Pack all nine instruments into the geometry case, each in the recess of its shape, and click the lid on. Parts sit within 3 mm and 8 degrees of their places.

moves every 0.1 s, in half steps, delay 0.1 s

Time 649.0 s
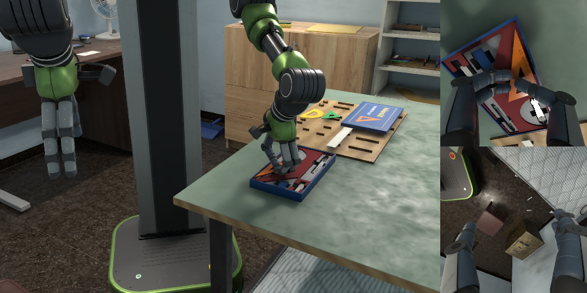C525 R440569397500600500518500402126t500425646i512574647m488574647e424481458 L535618468501600496454504588003t500510629i512490631m488490631e520524530

hold
hold
hold
Lt500497498i500502499m500502499
Lt500500501i500501500m500501500
Lt500502500i500498500m500498500
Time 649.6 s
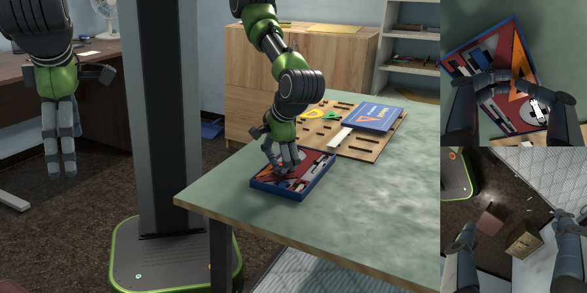C525 R440569397500600500518500402126t500425646i512574647m488574647e424481458 L534618469501600496454504588003t500510629i512490631m488490631e520524530

Lt500503500i500497500m500497500
hold
Lt500502500i500499500m500499500
L501490504
L504476509500498500500t500501501
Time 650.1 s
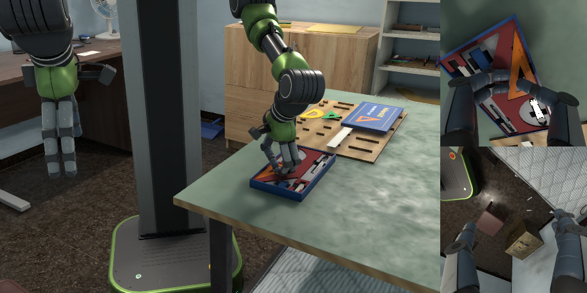C525 R440569397500600500518500402126t500425646i512574647m488574647e424481458 L534618469501600496454504588008t500513629i512487631m488487631e520524530

L516462520496496497500
L528452532493494496500
L545452550489490494500
L560458566488484491500
L575470581488478491500
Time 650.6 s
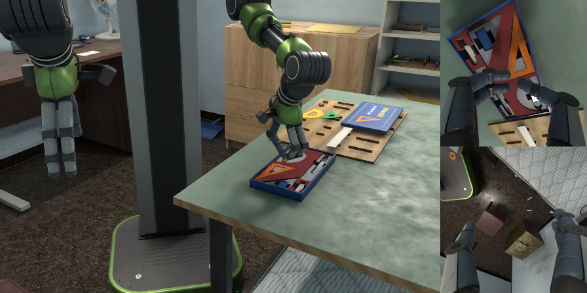C525 R440569397500600500518500402126t500425646i512574647m488574647e424481458 L542609476505599491449510585009t500514630i512487631m488487631e518527544

L587484590491472492500
L592494597497468495500
L596498600499466496500
L597500602500466498500
L597500600500466498500
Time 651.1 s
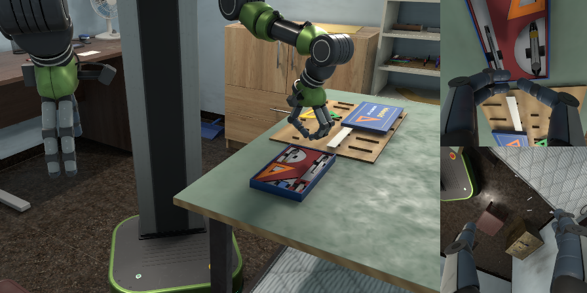C525 R440569397500600500518500402126t500425646i512574647m488574647e424481458 L562607496510599488431515571009t500514630i512487631m488487631e514528555

L592504597502468500500
L586512588506472501500
L576524577509478506500
L568534567510484510500
L551532550510488510500
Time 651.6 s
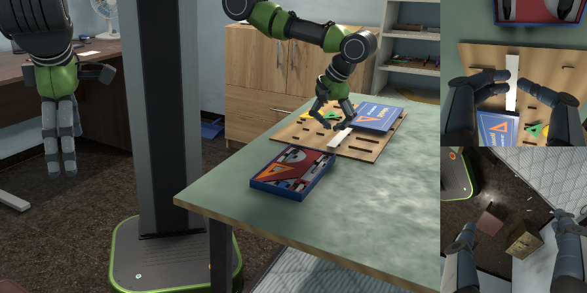C525 R440568397500600500518500402126t500425646i512574647m488574647e424481458 L580611515508599494418510556009t500514630i512487631m488487631e520528552

L529520529507494508500
L510506512
hold
hold
hold
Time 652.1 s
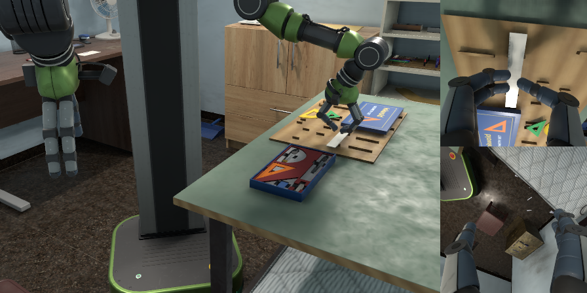C525 R440568397500600500518500402126t500425646i512574647m488574647e424481458 L584613518505600497416506554009t500514630i512487631m488487631e525527550

L500508500502500502500t500508500i500492500m500492500
L500516500503500505500t500509500i500491500m500491500
L500522500505500507500
L498522500505500507500
L498520502
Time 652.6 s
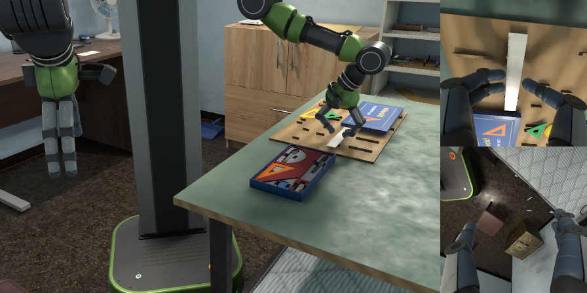C525 R440569397500600500518500402126t500425646i512574647m488574647e424481458 L584617518501600499416501554026t500522630i512479631m488479631e529526548

L498516502502500502500
L498510502
L500504502
hold
hold
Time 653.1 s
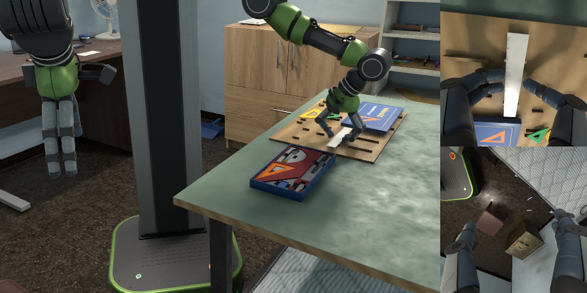C525 R440569397500600500518500402126t500425646i512574647m488574647e424481458 L584619518500600500416500554027t500523630i512478631m488478631e531526547

hold
Lt500495500i500505500m500505500
hold
Lt500495500i500505500m500505500
Lt500495500i500505500m500505500
Lt500498499i500501499m500501499
Lt500497497i500502498m500502498
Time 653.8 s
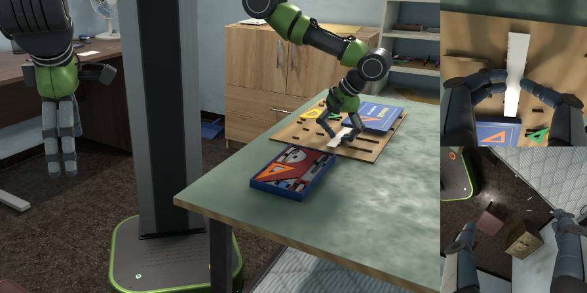C525 R440568397500600500518500402126t500425646i512574647m488574647e424481458 L584619518500600500416500554017t500517630i512483631m488483631e531526547

L498500502i500502498m500502498
Lt500496498i500504498m500504498
L498494502
L498490502t500495498i500505498m500505498
L498484502
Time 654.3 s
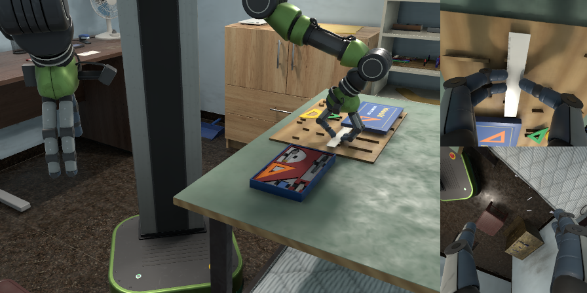C525 R440568397500600500518500402126t500425646i512574647m488574647e424481458 L584619518500600500416500554016t500516629i512483630m488483630e530526547

L500476502499500496500m500504499
L500476502497500495500i500504499
L498484502
L498492502
hold
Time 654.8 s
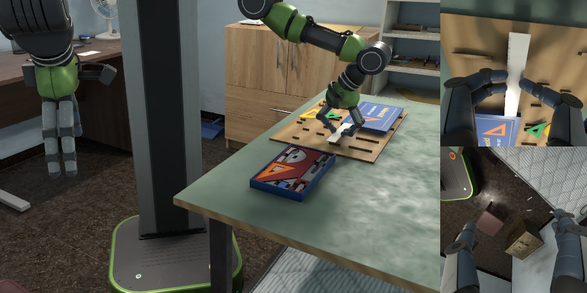C525 R440568397500600500518500402126t500425646i512574647m488574647e424481458 L584615518502600499416502554016t500516629i512484631m488484631e527526549

hold
L486478479493500492500
L471460455489500485500
L455454431487500483500
L448460416490500488500
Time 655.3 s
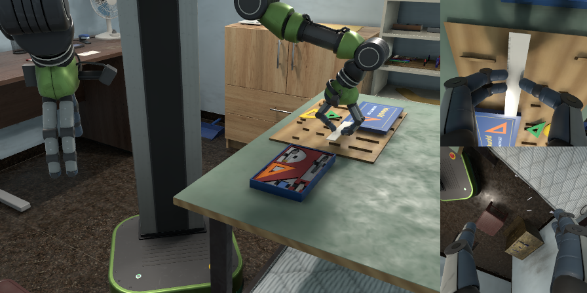C525 R441568397500600500518500402126t500425646i512574647m488574647e424481458 L581611513507600495416509554016t500516629i512484631m488484631e521527551

L443474402493498496500
L439488391495498503500
L438498385498498510500
L438504385501500513500
L442512396500500510500
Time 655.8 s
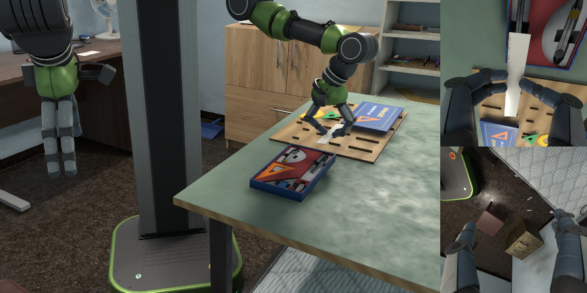C525 R440569397500600500518500402126t500425646i512574647m488574647e424481458 L569607491508599492416511553016t500516629i512484631m488484631e523527546

L448524409
L454536425
L462542437496500501500
L476532460
hold
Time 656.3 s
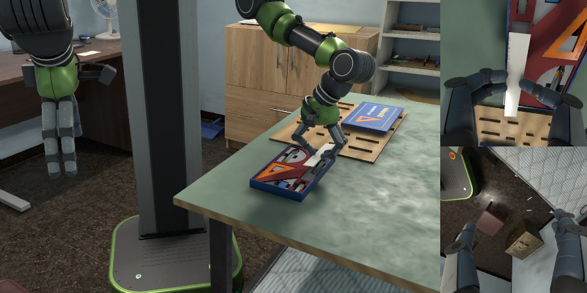C525 R440569397500600500518500402126t500425646i512574647m488574647e424481458 L559613474505600492416509553016t500516629i512484631m488483631e526525536

hold
hold
hold
L498504502
L500510500
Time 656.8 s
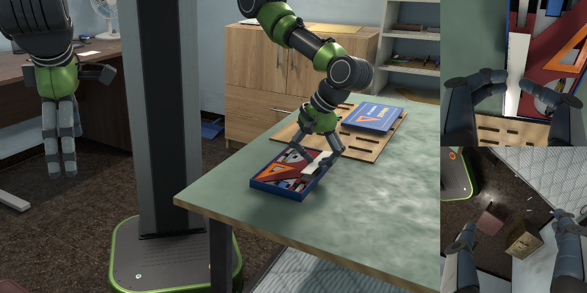C525 R440569397500600500518500402126t500425646i512574647m488574647e424481458 L558615471505599491416509553016t500516629i512484631m488483631e527524534

L500510500
L500508502
L499504504
L499502506
hold
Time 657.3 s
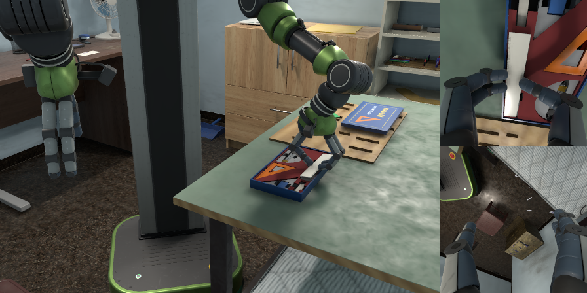C525 R440569397500600500518500402126t500425646i512574647m488574647e424481458 L558617471505599491416509553016t500516629i512484631m488483631e528524534

L497498504
hold
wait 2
Lt500497499i500502499m500502499
Lt500501500i500501500m500501500
Lt500502500i500498500m500498500
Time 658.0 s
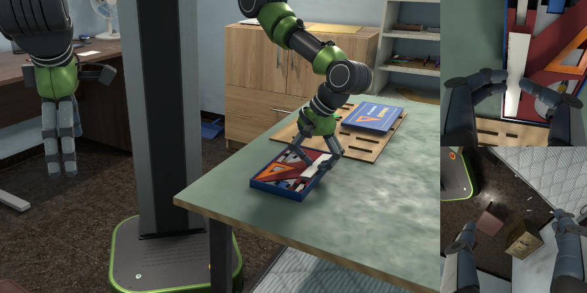C525 R440569397500600500518500402126t500425646i512574647m488574647e424481458 L558617472505599491416509553016t500517629i512484631m488483631e527524534

Lt500503500i500497500m500497500
Lt500503500
Li500498500m500498500
hold
hold
L501490506
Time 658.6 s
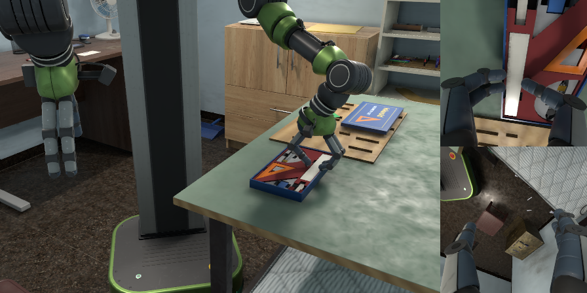C525 R440569397500600500518500402126t500425646i512574647m488574647e424481458 L558617472505599491416509553022t500520629i512481631m488481631e527524534

L503476513500498500500t500501501
L508462528500496500500
L516452548500492500500
L526452573500488500500
L533462595502480500500
